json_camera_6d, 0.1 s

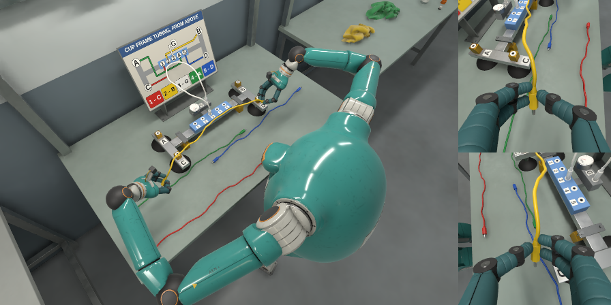R 157 -235 1175, -52 69 51, -46 -72 51, 6, tips 0 -10 142, 12 12 145, -12 14 146. L -241 104 960, 31 -11 95, 82 53 -20, 6, tips 0 11 142, 12 -11 145, -12 -14 145. Base. Camera 1040, 1 -53 -85
{"right": {"position": [0.157, -0.235, 1.175], "rotation": [-0.719, -0.027, -0.695, -0.465, -0.725, 0.509], "gripper": 0.006, "thumb": [0.000, -0.010, 0.142], "index": [0.012, 0.012, 0.145], "middle": [-0.012, 0.014, 0.146]}, "left": {"position": [-0.241, 0.104, 0.960], "rotation": [0.482, -0.839, -0.255, 0.821, 0.533, -0.203], "gripper": 0.006, "thumb": [0.000, 0.011, 0.142], "index": [0.012, -0.011, 0.145], "middle": [-0.012, -0.014, 0.145]}, "base": [0.000, 0.000, 0.000]}

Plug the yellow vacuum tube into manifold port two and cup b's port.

{"right": {"position": [0.166, -0.272, 1.189], "rotation": [-0.686, -0.106, -0.720, -0.402, -0.769, 0.497], "gripper": 0.000, "thumb": [0.000, 0.011, 0.131], "index": [0.012, -0.006, 0.136], "middle": [-0.012, -0.007, 0.136]}, "left": {"position": [-0.218, 0.062, 0.979], "rotation": [0.412, -0.830, -0.375, 0.841, 0.505, -0.195], "gripper": 0.000, "thumb": [0.000, -0.010, 0.131], "index": [0.012, 0.007, 0.136], "middle": [-0.012, 0.006, 0.136]}, "base": [0.000, 0.000, 0.000]}
